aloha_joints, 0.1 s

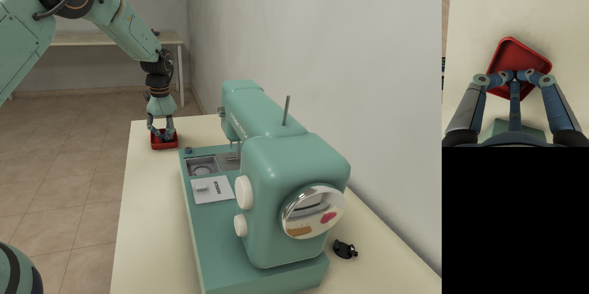R joints -50 37 85 -11 51 60, 347 437 24, 0 1 -100, 100 -6 0, 10, tips 0 -12 146, 10 6 146, -13 7 147. Torso joints 158. Base. Camera 293 -342 447, 27 81 -52, 95 -30 2
[-0.870, 0.648, 1.479, -0.188, 0.890, 1.042, 0.07, 0.000, -0.012, 0.146, 0.010, 0.006, 0.146, -0.013, 0.007, 0.147, 0.158, 0.000, 0.000, 0.000]

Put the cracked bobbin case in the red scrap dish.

[-0.870, 0.648, 1.479, -0.188, 0.890, 1.041, 0.10, 0.000, -0.015, 0.146, 0.012, 0.008, 0.146, -0.015, 0.008, 0.146, 0.158, 0.000, 0.000, 0.000]
